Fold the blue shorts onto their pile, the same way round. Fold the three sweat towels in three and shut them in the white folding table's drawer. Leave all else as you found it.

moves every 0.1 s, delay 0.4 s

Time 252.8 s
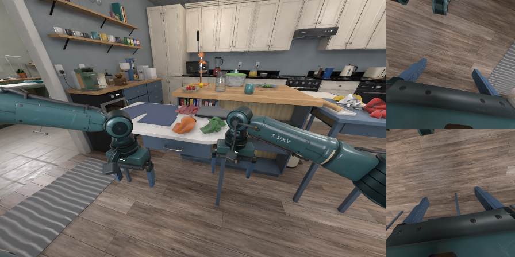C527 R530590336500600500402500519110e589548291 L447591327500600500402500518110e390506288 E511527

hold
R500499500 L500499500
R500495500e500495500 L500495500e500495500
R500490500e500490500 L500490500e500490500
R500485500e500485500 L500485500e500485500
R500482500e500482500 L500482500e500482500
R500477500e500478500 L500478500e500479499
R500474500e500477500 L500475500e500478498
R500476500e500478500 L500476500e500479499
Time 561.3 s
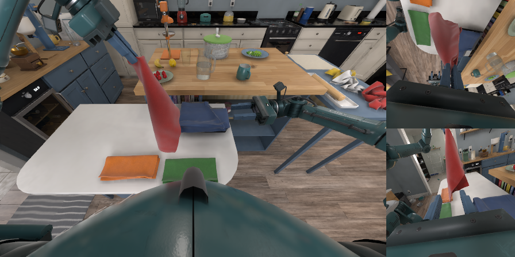C549 R533580341401510500500500600044e618553277 L455538348541589521498477597004e390536296 E500549

hold
hold
hold
hold
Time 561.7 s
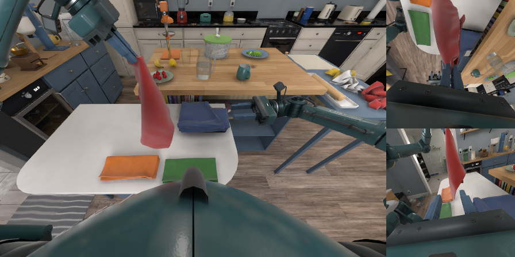C549 R533580341401510500500500600044e618553277 L455538348541589521498477597004e390536296 E500549

hold
hold
hold
hold
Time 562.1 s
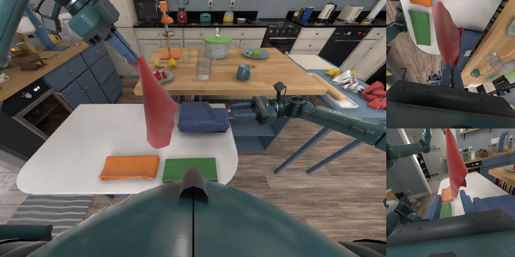C549 R533580341401510500500500600044e618553277 L455538348541589521498477597004e390536296 E500549

hold
hold
hold
hold
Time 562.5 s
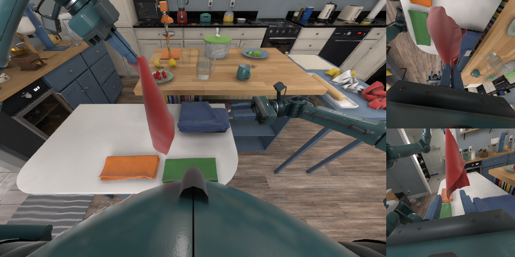C549 R533580341401510500500500600044e618553277 L455538348541589521498477597004e390536296 E500549

hold
hold
hold
hold
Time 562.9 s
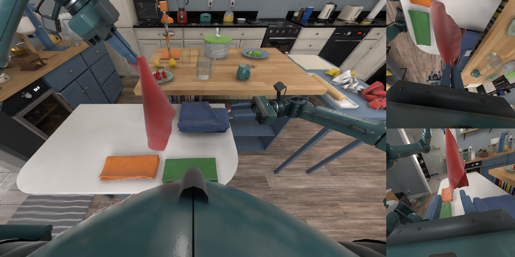C549 R533580341401510500500500600044e618553277 L455538348541589521498477597004e390536296 E500549

hold
hold
hold
hold
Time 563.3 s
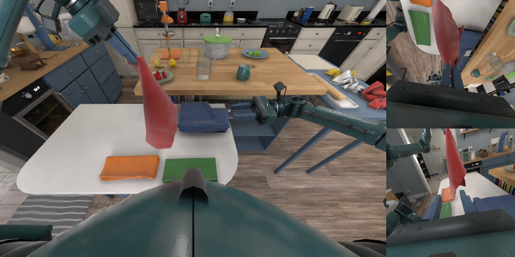C549 R533580341401510500500500600044e618553277 L455538348541589521498477597004e390536296 E500549

hold
hold
hold
hold
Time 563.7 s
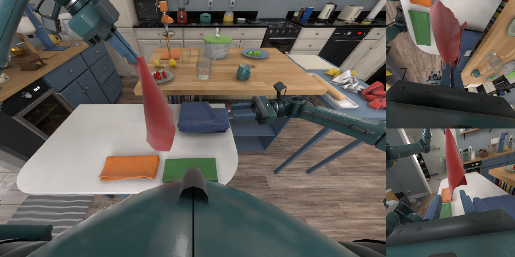C549 R533580341401510500500500600044e618553277 L455538348541589521498477597004e390536296 E500549

hold
hold
hold
hold
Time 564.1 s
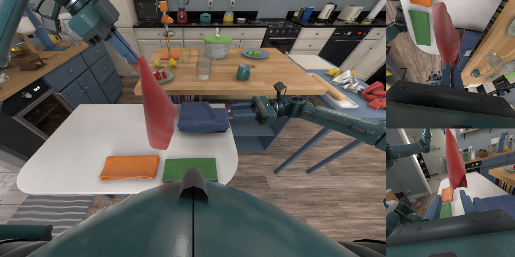C549 R533580341401510500500500600044e618553277 L455538348541589521498477597004e390536296 E500549

hold
hold
hold
hold
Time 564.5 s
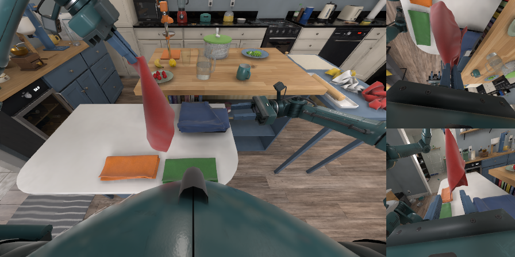C549 R533580341401510500500500600044e618553277 L455538348541589521498477597004e390536296 E500549

hold
hold
hold
hold
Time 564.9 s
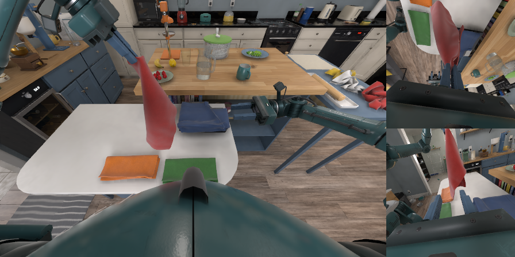C549 R533580341401510500500500600044e618553277 L455538348541589521498477597004e390536296 E500549

hold
hold
hold
hold
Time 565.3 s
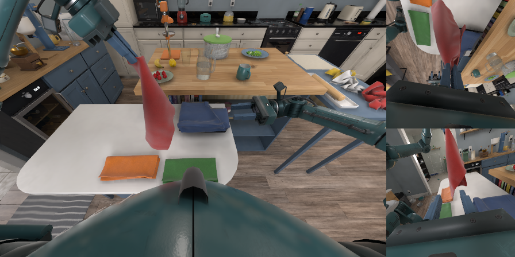C549 R533580341401510500500500600044e618553277 L455538348541589521498477597004e390536296 E500549

hold
hold
hold
hold
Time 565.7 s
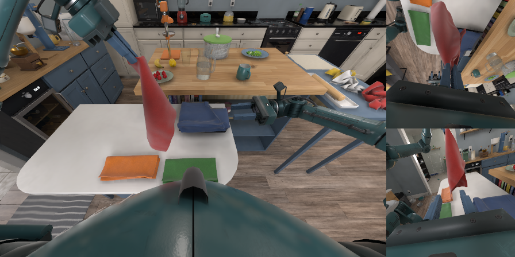C549 R533580341401510500500500600044e618553277 L455538348541589521498477597004e390536296 E500549

hold
hold
hold
hold
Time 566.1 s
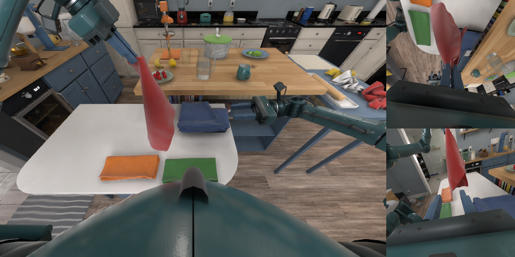C549 R533580341401510500500500600044e618553277 L455538348541589521498477597004e390536296 E500549

hold
hold
hold
hold
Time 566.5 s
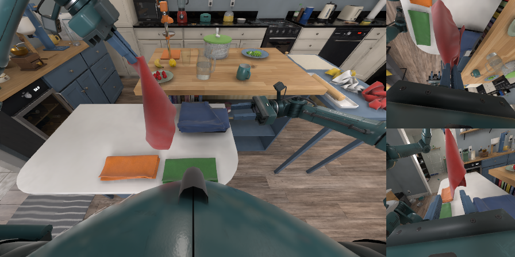C549 R533580341401510500500500600044e618553277 L455538348541589521498477597004e390536296 E500549

hold
hold
hold
hold
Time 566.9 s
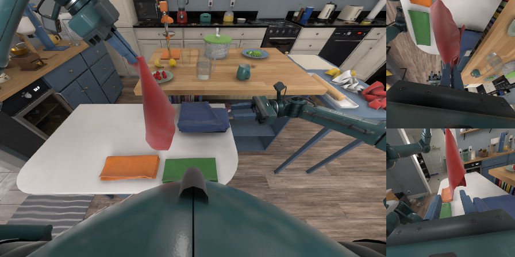C549 R533580341401510500500500600044e618553277 L455538348541589521498477597004e390536296 E500549

hold
hold
hold
hold
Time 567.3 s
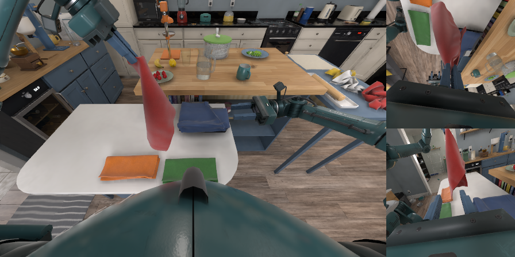C549 R533580341401510500500500600044e618553277 L455538348541589521498477597004e390536296 E500549

hold
hold
hold
hold
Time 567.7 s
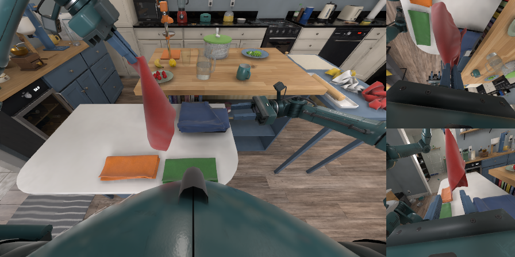C549 R533580341401510500500500600044e618553277 L455538348541589521498477597004e390536296 E500549

hold
hold
hold
hold
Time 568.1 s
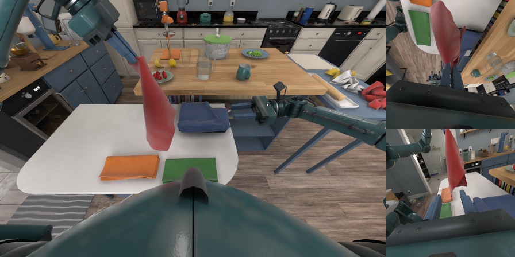C549 R533580341401510500500500600044e618553277 L455538348541589521498477597004e390536296 E500549

hold
hold
hold
hold
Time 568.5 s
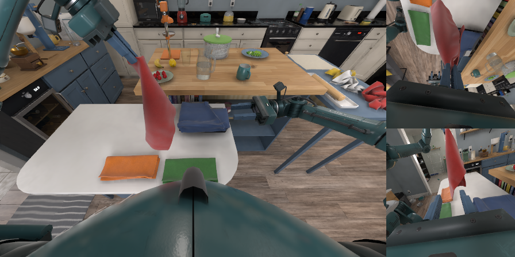C549 R533580341401510500500500600044e618553277 L455538348541589521498477597004e390536296 E500549

hold
hold
hold
hold
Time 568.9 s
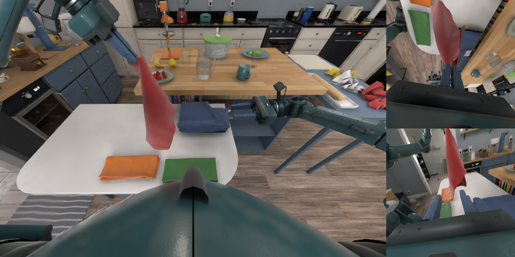C549 R533580341401510500500500600044e618553277 L455538348541589521498477597004e390536296 E500549

hold
hold
hold
hold
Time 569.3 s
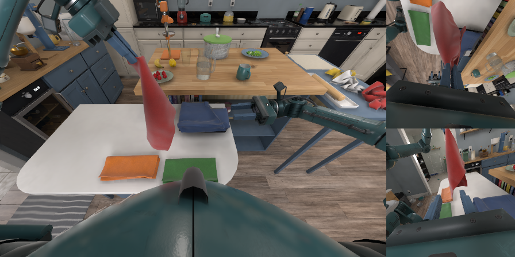C549 R533580341401510500500500600044e618553277 L455538348541589521498477597004e390536296 E500549

hold
hold
hold
hold
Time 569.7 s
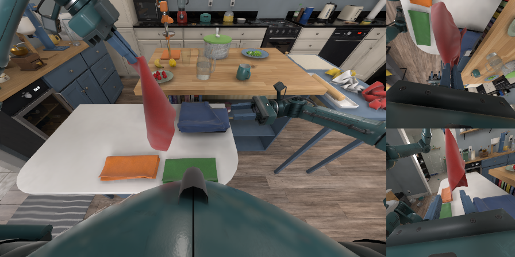C549 R533580341401510500500500600044e618553277 L455538348541589521498477597004e390536296 E500549

hold
hold
hold
hold
hold
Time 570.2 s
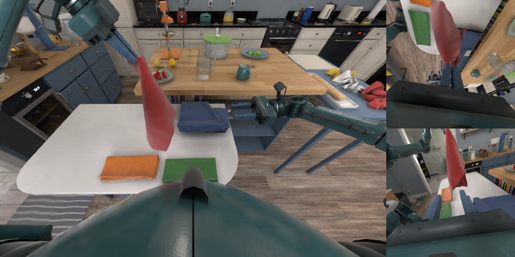C549 R533580341401510500500500600044e618553277 L455538348541589521498477597004e390536296 E500549

hold
hold
hold
hold
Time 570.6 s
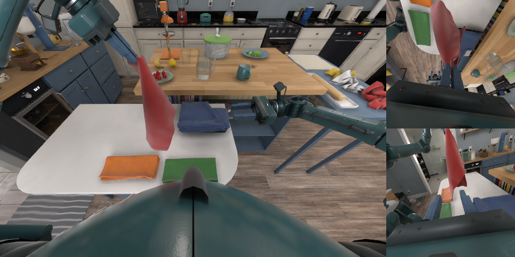C549 R533580341401510500500500600044e618553277 L455538348541589521498477597004e390536296 E500549

hold
hold
L501500499501503501500
L502500499503506502500
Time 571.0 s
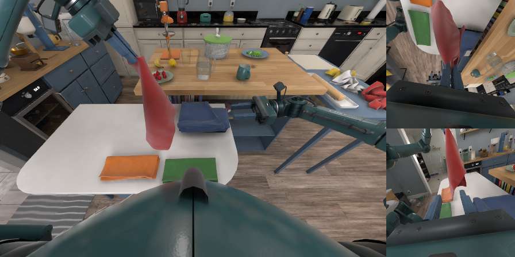C549 R533580341401510500500500600044e618553277 L455538348541589521498477597004e390536296 E500549

L503499499504510502500
L504499499505512502500
L504500499506513503500
L504500498507514504500
L504500498507514504500e499498499
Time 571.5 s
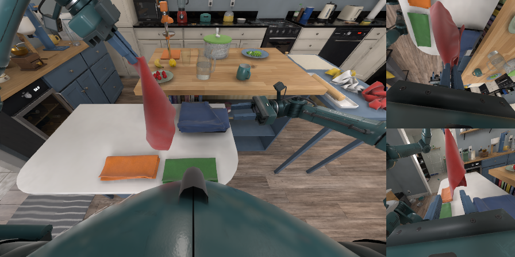C549 R533580341401510500500500600044e618553277 L455538348541589521504475597004e390536296 E500549

L505499498507514503500
L504499498507515503500
L505500498507515503500
L505500499506514503500
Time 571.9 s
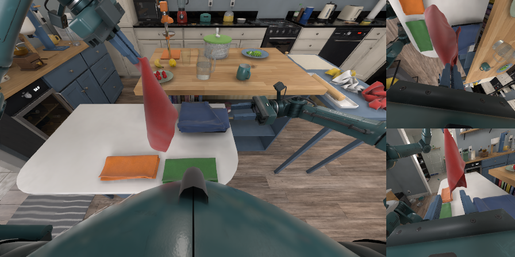C549 R533580341401510500500500600044e618553277 L457538347541589521524468592004e391536297 E500549

L505500499507514504500
L504499498507515504500
L504499498507515503500
L504499498506514503500
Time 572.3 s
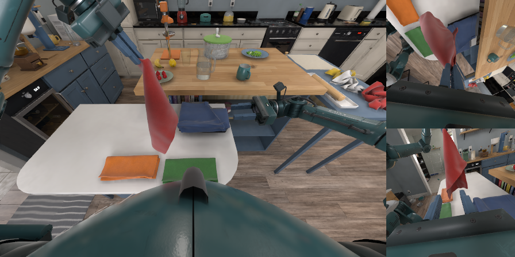C549 R533581341401510500500500600044e618553277 L459538346541589521545460580004e392536297 E500549

L504500498507514504500
L504500498507514504500
L505500499507515503500
L505500499507515503500
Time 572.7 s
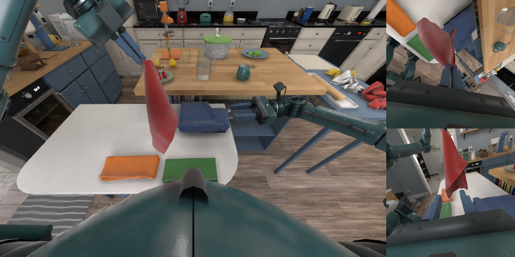C549 R533581341401510500500500600044e618553277 L461537346541589521561456566004e392536298 E500549

L504499498507514503500
L504499498507514503500
L504500498506514504500
L505500498506514504500
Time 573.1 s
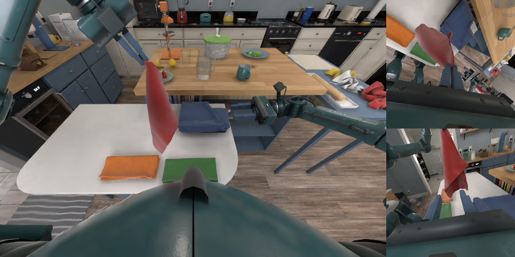C549 R533581341401510500500500600044e618553277 L463538345541589521575454547004e393536299 E500549

L505499499507514503500
L504499499507515503500
L504500498507515503500
L504500498507514503500
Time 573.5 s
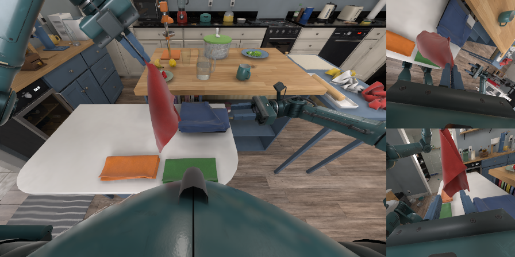C549 R533581341401510500500500600044e618553277 L464537344541589521585455527004e394536299 E500549

L505499498507514503500
L504499499507514504500
L504500499507514504500e502496501
L504500498506514503500
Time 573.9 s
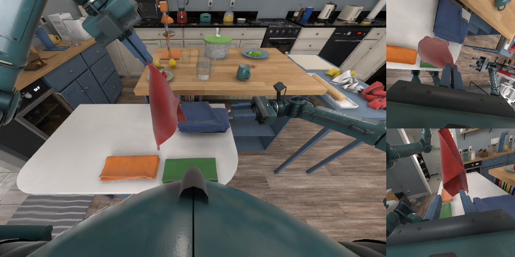C549 R533581341401510500500500600044e618553277 L466537343541589521590457503004e396537300 E500549

L504499498507515503500
L505499498507515503500
L505500498507514503500
L504500498507514504500
